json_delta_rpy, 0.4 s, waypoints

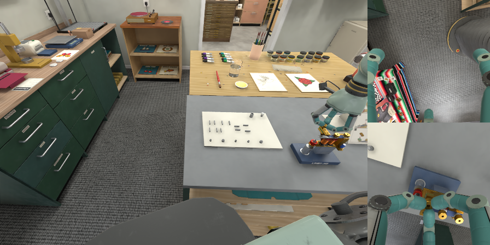R 316 -641 149, 0 0 -100, -53 -85 0, 10, tips 0 -13 132, 12 6 132, -11 7 132. L 336 443 398, 0 0 -100, 0 -100 0, 142, tips 0 82 147, 71 -41 147, -71 -41 147. Base. Head -18 45. Camera 101 -26 566, 67 -22 -71, -31 -95 0

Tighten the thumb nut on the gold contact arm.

{"right": {"position": {"x": -0.5, "y": -0.3, "z": -0.5}, "rotation": {"roll": 0.0, "pitch": 0.1, "yaw": 0.0}, "grip": 0.09, "thumb": {"thumb_x": 0.0, "thumb_y": -2.2, "thumb_z": 0.1}, "index": {"index_x": 1.4, "index_y": 0.5, "index_z": 0.1}, "middle": {"middle_x": -1.6, "middle_y": 0.3, "middle_z": 0.1}}, "left": {"position": {"x": 0.0, "y": 0.1, "z": 0.1}, "rotation": {"roll": 0.0, "pitch": -0.1, "yaw": 0.0}}, "base": {"forward": 0.1, "left": 0.1, "turn_left": 0.0}, "head": {"pan": 0.1, "tilt": 0.0}}
